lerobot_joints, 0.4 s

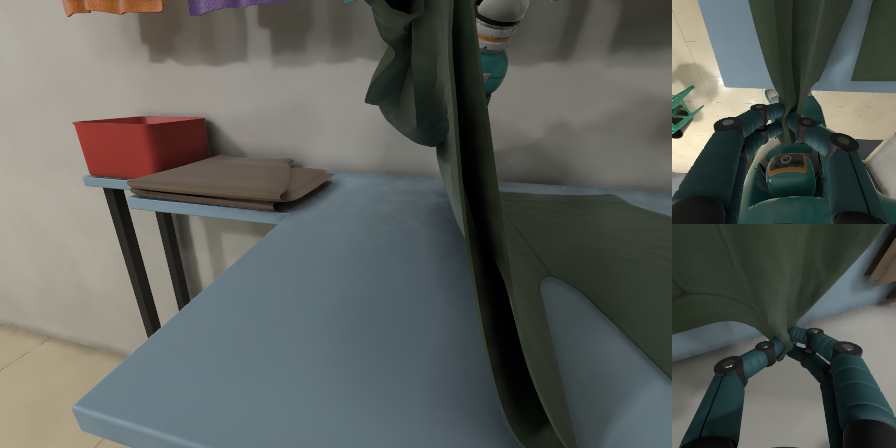R joints 89 67 -54 94 58 -71 -11, 685 -260 885, 58 -1 -82, 40 88 27, 0, tips 0 -6 144, 12 12 144, -12 9 148. L joints 128 29 -66 100 -63 100 -11, 325 -64 988, -20 8 -98, -41 -91 0, 0, tips 0 10 144, 12 -7 145, -12 -6 146. Torso joints 385. Base. Head -8 23. Camera 187 -14 945, 91 -14 -39, -15 -99 0
{"right_j1.pos": 89.2, "right_j2.pos": 67.0, "right_j3.pos": -54.0, "right_j4.pos": 94.4, "right_j5.pos": 58.4, "right_j6.pos": -71.5, "right_j7.pos": -11.1, "right_grip.pos": 0, "right_thumb_x.pos": 0.0, "right_thumb_y.pos": -6.1, "right_thumb_z.pos": 144.2, "right_index_x.pos": 11.5, "right_index_y.pos": 11.7, "right_index_z.pos": 144.4, "right_middle_x.pos": -11.5, "right_middle_y.pos": 8.6, "right_middle_z.pos": 147.6, "left_j1.pos": 127.7, "left_j2.pos": 29.0, "left_j3.pos": -66.3, "left_j4.pos": 100.0, "left_j5.pos": -63.1, "left_j6.pos": 100.2, "left_j7.pos": -11.5, "left_grip.pos": 0, "left_thumb_x.pos": 0.0, "left_thumb_y.pos": 10.0, "left_thumb_z.pos": 144.2, "left_index_x.pos": 11.5, "left_index_y.pos": -6.7, "left_index_z.pos": 145.4, "left_middle_x.pos": -11.5, "left_middle_y.pos": -6.4, "left_middle_z.pos": 145.7, "t1.pos": 384.9, "forward.pos": 0.0, "left.pos": 0.0, "turn_left.pos": 0.0, "pan.pos": -8.5, "tilt.pos": 22.8}

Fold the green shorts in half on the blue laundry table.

{"right_j1.pos": 89.0, "right_j2.pos": 67.3, "right_j3.pos": -53.8, "right_j4.pos": 94.6, "right_j5.pos": 58.4, "right_j6.pos": -71.3, "right_j7.pos": -11.0, "right_grip.pos": 0, "right_thumb_x.pos": 0.0, "right_thumb_y.pos": 20.0, "right_thumb_z.pos": 127.5, "right_index_x.pos": 11.5, "right_index_y.pos": -4.5, "right_index_z.pos": 136.7, "right_middle_x.pos": -11.5, "right_middle_y.pos": -16.9, "right_middle_z.pos": 133.9, "left_j1.pos": 127.9, "left_j2.pos": 28.7, "left_j3.pos": -66.3, "left_j4.pos": 99.9, "left_j5.pos": -62.9, "left_j6.pos": 100.2, "left_j7.pos": -11.3, "left_grip.pos": 0, "left_thumb_x.pos": 0.0, "left_thumb_y.pos": -16.0, "left_thumb_z.pos": 128.5, "left_index_x.pos": 11.5, "left_index_y.pos": 13.3, "left_index_z.pos": 134.6, "left_middle_x.pos": -11.5, "left_middle_y.pos": 14.2, "left_middle_z.pos": 134.9, "t1.pos": 384.9, "forward.pos": -2.2, "left.pos": -4.6, "turn_left.pos": 0.0, "pan.pos": -8.5, "tilt.pos": 22.8}
